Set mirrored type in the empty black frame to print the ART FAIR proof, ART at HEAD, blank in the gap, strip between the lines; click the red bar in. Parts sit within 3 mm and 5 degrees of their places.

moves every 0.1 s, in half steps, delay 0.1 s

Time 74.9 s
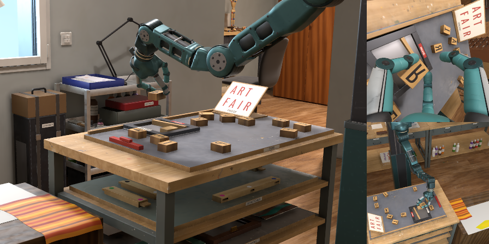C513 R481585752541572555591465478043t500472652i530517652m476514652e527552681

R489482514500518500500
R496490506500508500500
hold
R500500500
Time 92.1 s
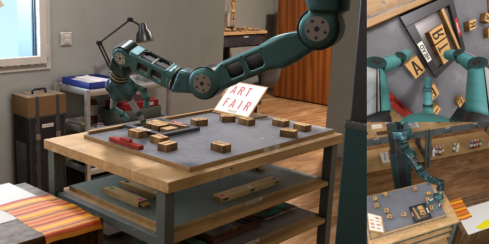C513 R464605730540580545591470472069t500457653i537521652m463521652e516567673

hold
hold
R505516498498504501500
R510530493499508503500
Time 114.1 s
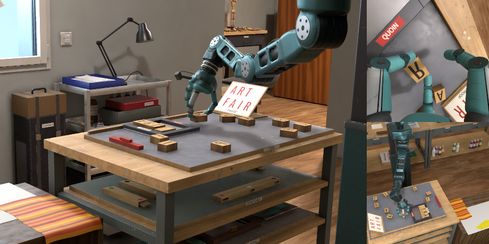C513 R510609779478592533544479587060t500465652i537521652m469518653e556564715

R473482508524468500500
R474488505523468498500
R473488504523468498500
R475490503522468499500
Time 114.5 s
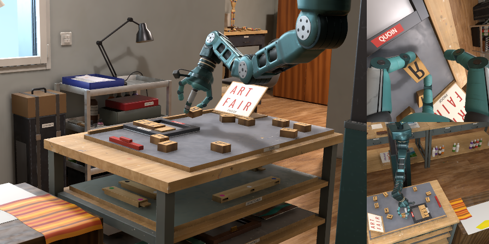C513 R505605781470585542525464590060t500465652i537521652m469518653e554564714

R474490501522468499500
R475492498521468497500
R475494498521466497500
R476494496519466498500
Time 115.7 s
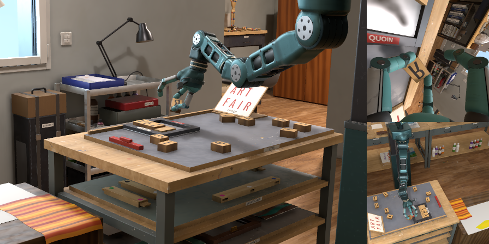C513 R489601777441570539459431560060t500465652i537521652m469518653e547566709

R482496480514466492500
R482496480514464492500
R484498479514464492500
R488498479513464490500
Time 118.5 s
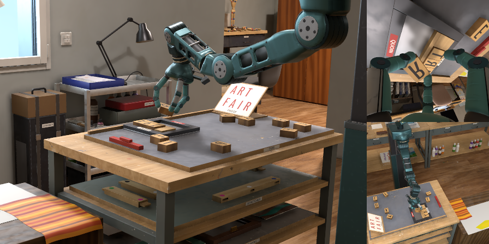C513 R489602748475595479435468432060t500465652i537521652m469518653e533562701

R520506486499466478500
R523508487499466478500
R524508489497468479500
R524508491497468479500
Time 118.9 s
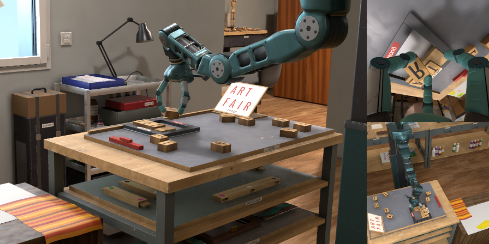C513 R494603746493596475447475419060t500465652i537521652m469518653e532562700

R523510494496468477500
R524512495496468477500
R523514496496470477500
R518514496498478481500
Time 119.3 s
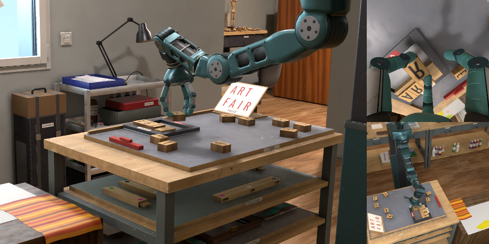C513 R499605744514595473463480409060t500465652i537521652m469518653e530562699

R512510497499486487500
R508504498499492494500
hold
R500500500
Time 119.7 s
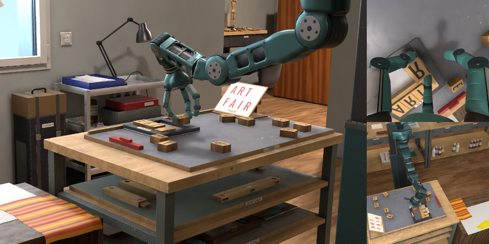C513 R503607744527593474473481406060t500465652i537521652m469518653e529563697

hold
hold
R496506502498504501500
R496512502498506501500
R497514503499504503500
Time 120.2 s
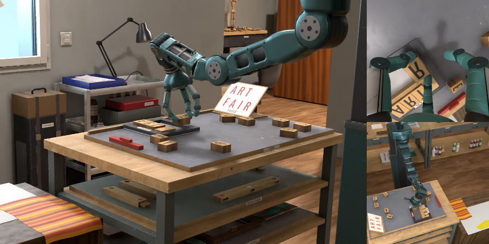C513 R502608744527593473471481406060t500465652i537521652m469518653e529561698

R498514501
R500516500
R501518497
R502516499
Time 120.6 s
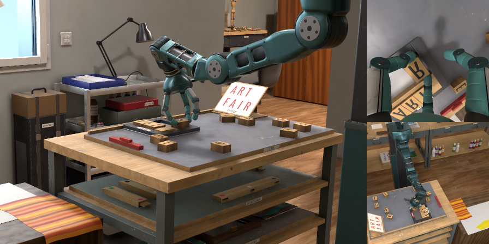C513 R502611744525593473471480406060t500465652i537521652m469518653e529562698

R502512499
R502506499
Rt500500501m502499499
Rt500499501m503498498
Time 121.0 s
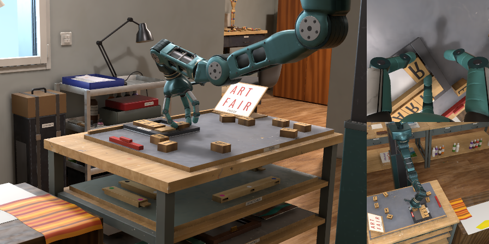C513 R502613744525593473471481406059t500465652i537521652m468518653e530563697

Rt500499502m505497498
Rm507496497
R502506499497500499500m509495497
Rm510494497
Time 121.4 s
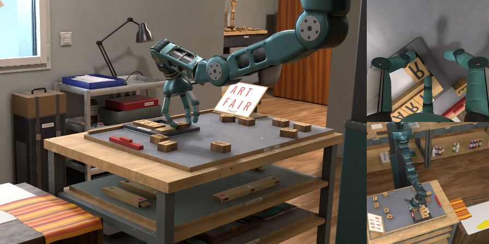C513 R502613744525593474471481406060t500465653i537521652m468518652e529563697

Rt500501499m511494498
Rt500501498m512493499
R503506501t500502497m512493499
R503502501t500504498
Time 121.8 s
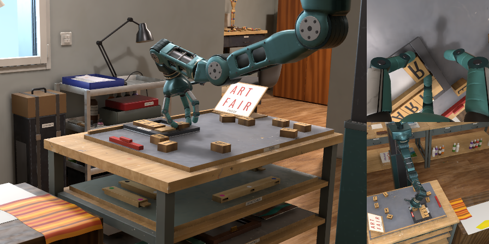C513 R502613744526593473471481406060t500464653i537521652m470518653e529563697

R503500501t500506498
Rt500509499m510495496
Rt500512500m508495495
Rt500514500m507496494
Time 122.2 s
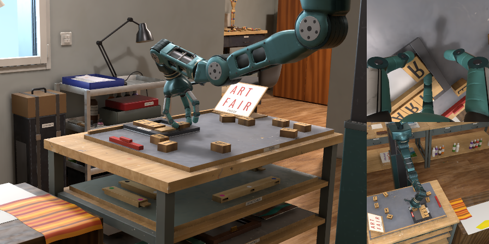C513 R502613744526593473471480406059t500463652i537521652m471517653e529563697

Rt500512500m505497495
R499502498t500498500m496502498
Rt500489498m494504500
Rt500481496m492505502
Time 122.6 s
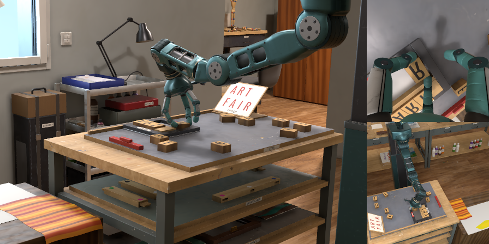C513 R503613744526593473471480406062t500465653i537521652m466520651e529563697

Rt500477494m494503503
Rt500481496m499501503
Rt500498500m501500503
Rt500511504m502499503
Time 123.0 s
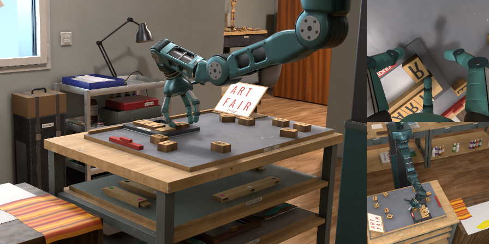C513 R503612744525593472471480406080t500441648i537521652m463521653e530563698

Rt500514504m502499502
Rt500515503m501500500
Rt500524501m500500498
Rt500527499
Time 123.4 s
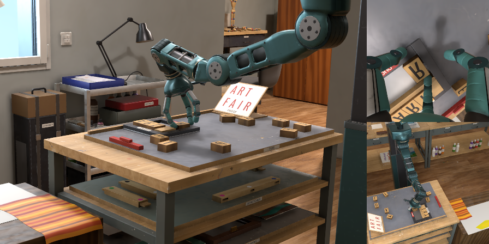C513 R503613744525593473470481406073t500448653i537521652m465520655e530563698

Rm499501498
Rm501500497
Rm504498497
Rm508495497
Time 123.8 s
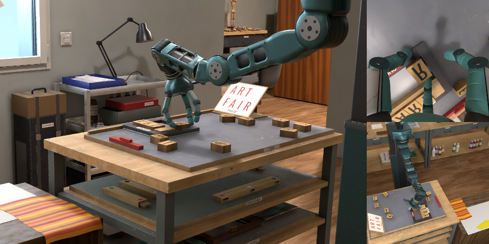C513 R503613745526593473470481406071t500457655i537521652m460523653e530563698

Rm512493498
R495500494m516491499
R496488495m520489499
R496474495m520488499
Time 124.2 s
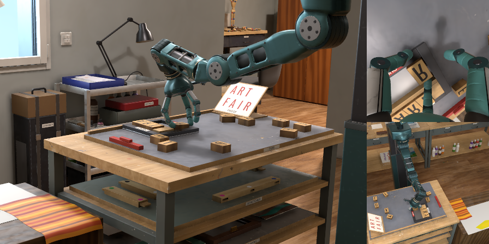C513 R503613744526593473470481406071t500458655i537521652m460523652e530563697

R497462497t500518496m522487498
R503464501m518490497
R506474504m507496498
Rm494504499
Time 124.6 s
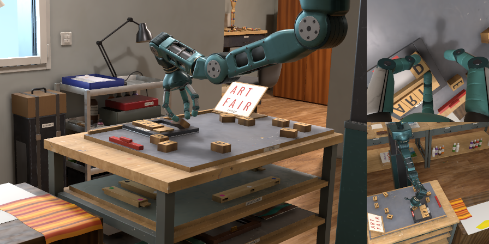C513 R502606743525593472471480406045t500476652i537521652m478513652e529561698

Rm481511500
Rm480512500
Rm487508500
Rt500490501i493496500m506496500
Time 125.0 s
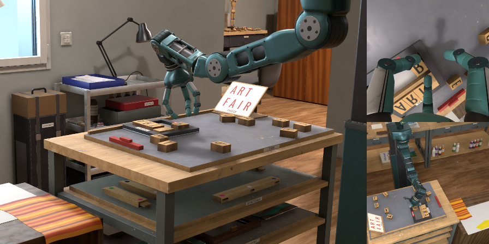C513 R503605744526593472471480407056t500476651i537521652m464521652e529561698

R519494522501502513500
R541488552504504527500
R558488570506506537500t500497500
R560492574507506539500
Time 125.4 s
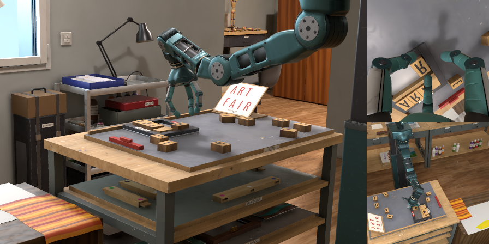C513 R506604748517595473471479407054t500467652i531518652m468518652e534564701

R559496572507506539500
R559498572505506540500
R558500570504506538500
R559500572506506537500
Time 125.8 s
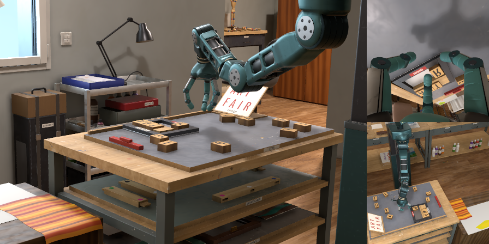C513 R517603764489597477474475407053t500466652i530517652m470518652e549570708

R557502573507506539500
R559506572507508539500
R559508572507508539500
R557510571506506537500
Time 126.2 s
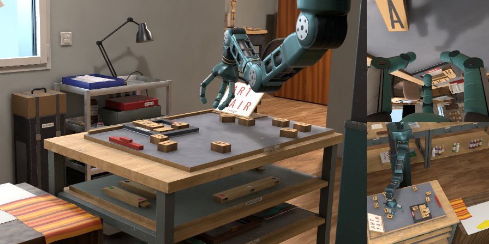C513 R528604779462591481477471407053t500466652i530517652m470518652e564570714

R546512558505504531500
R534510540504504523500
R516508521503504512500
hold
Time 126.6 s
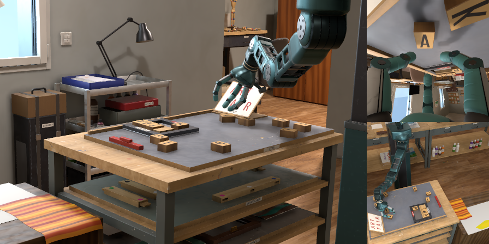C513 R538606791443581485480469407053t500465652i530517652m470518652e575567719

hold
R499500498
R499500498
R492510497
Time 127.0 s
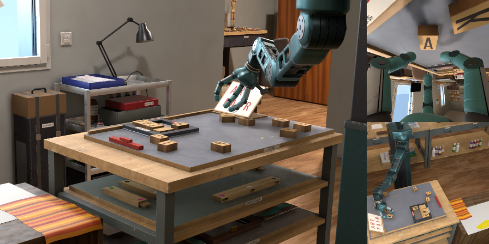C513 R538606792441580487480470407053t500465652i530517652m470518652e576567719

R482522495
R478528495
R482526495
R490524498
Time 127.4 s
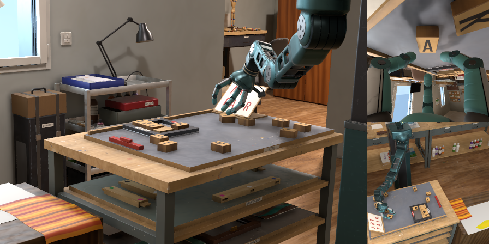C513 R535610791441580487480470407053t500465652i530517652m470518652e574568718

R497522499
R500514500
hold
hold
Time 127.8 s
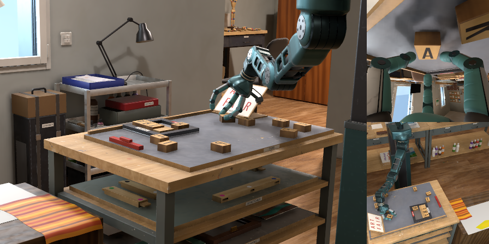C513 R534614791441580486480469407053t500465652i530517652m470518652e574569717

hold
Rt500507500i493496500
R500500500
hold
hold
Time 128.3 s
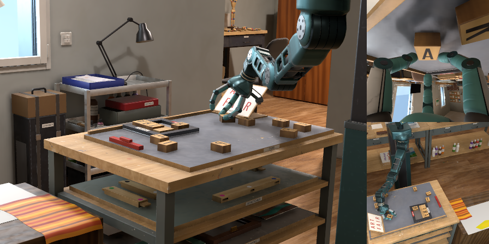C513 R534614791441580487480470407046t500471652i526515652m470518652e574569717

Rt500504500i496498500
Rt500505500i495497500
Rt500506499i494497499
Rt500506498i493496498
Rt500506497i492496497
hold
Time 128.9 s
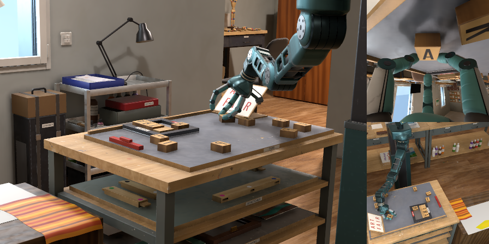C513 R534614791441580487480470407044t500473653i525514653m470518652e574569717

hold
hold
R500484500
R500470500500502500500
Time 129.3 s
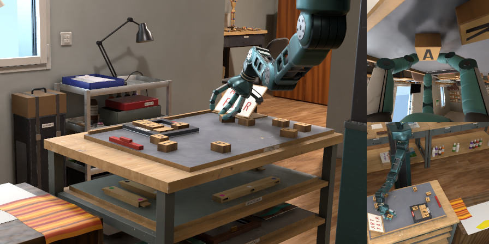C513 R534614791441580487480470407044t500473652i524514653m470518652e574569717

R497472499500514500500
R495488498500528500500
R492496497500536500500
R492496497500538500500
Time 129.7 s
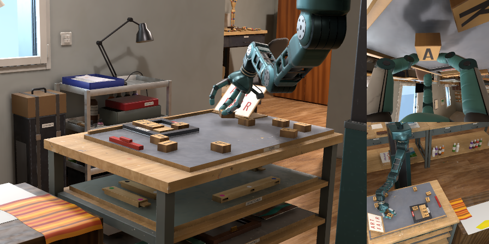C513 R534609791440580493471470409044t500473652i524514653m470518652e573572715

R494496496500538500500
R492498497500538500500
R493498499500536500500
R492498497500536500500
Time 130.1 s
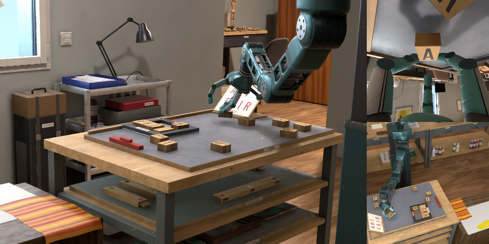C513 R532609791441580511445470422044t500473652i524514653m470518652e570580709

R492498497500538500500
R492498497500538500500
R493498499500536500500
R492498497498536501500
